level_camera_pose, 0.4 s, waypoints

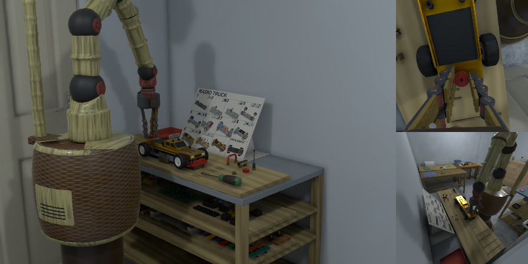R -222 587 2309, 0 100 0, -83 0 -56, 23. Camera 697, 0 25 97, 100 1 0
R444647827500600500417500444023

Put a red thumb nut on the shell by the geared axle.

R444647827500600499402500518038
